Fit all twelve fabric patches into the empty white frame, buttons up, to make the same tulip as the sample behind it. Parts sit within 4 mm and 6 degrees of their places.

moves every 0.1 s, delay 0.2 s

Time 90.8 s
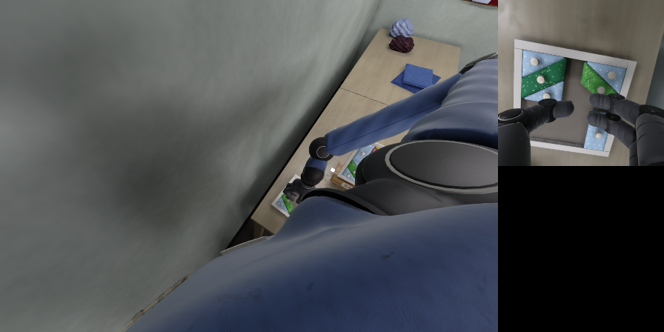C558 R562716337499600500416500554020t500478659i515521660m485520660e651570359 E470558

R550499477500493500500
R550498477500493500500
R550498477500493500500e527466453
R549499477500493501500
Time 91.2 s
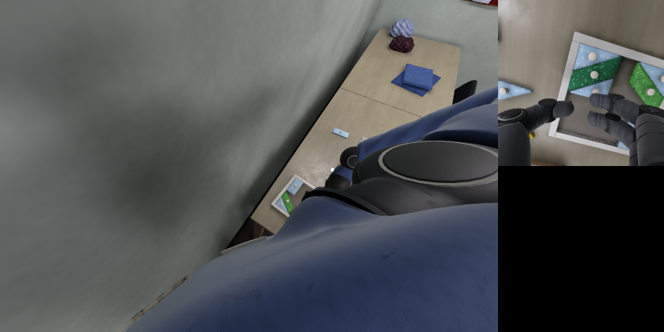C558 R584716327500600500410500544020t500478659i515521660m485520660e666557341 E470558

R549499478500494501500
R544498479500494500500
R537499483501495500500
R527500488500496500500
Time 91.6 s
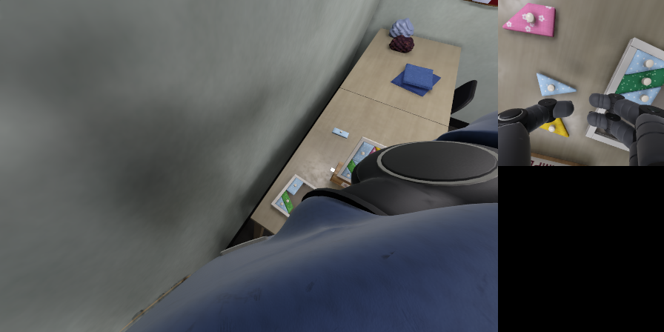C558 R606715318499600500406500535020t500478659i515521660m485520660e676543323 E470558

R516501492500497500500
R509501495
hold
hold
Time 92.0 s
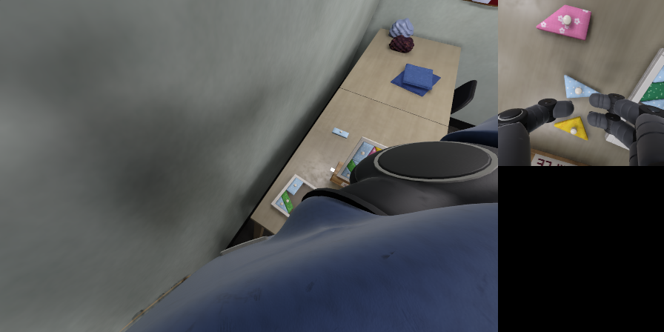C558 R617716314499600500404499529020t500478659i515521660m485520660e678536315 E470558

hold
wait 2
R498499500
hold
hold
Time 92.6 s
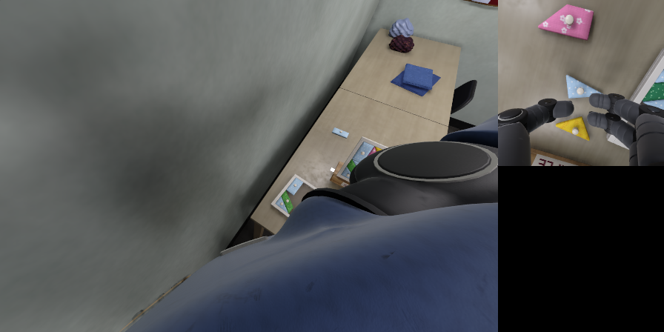C558 R617716313499600500404499529020t500478659i515521660m485520660e678535315 E470558

hold
R499504499e497504509
R500509499e494507517
R501514499e492512521
R500517499e491515523
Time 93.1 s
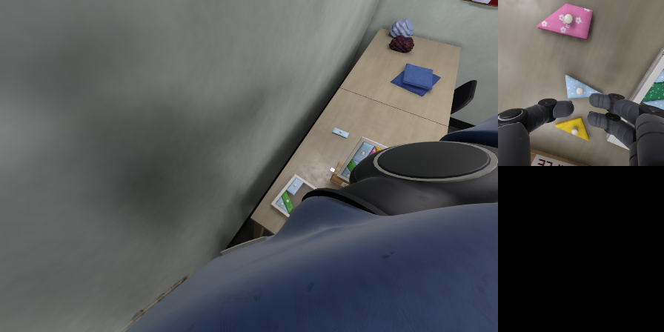C558 R617717314499600500404499529020t500478659i515521660m485520660e677536317 E470558

R500517500e491515522
R499516499
R499512499
R500507498
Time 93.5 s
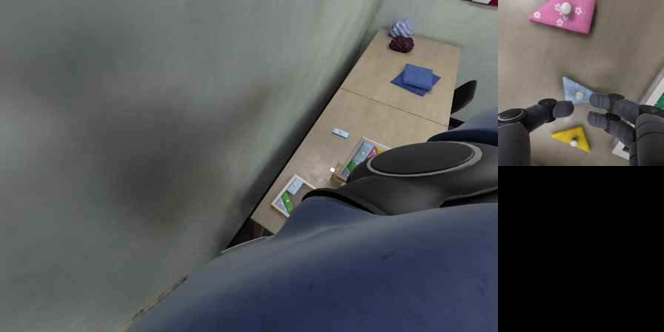C558 R617725313499600500404499529020t500478659i515521660m485520660e674542326 E470558

R500503498
hold
Rt500504500i500496500m500496500
Rt500505500i500495500
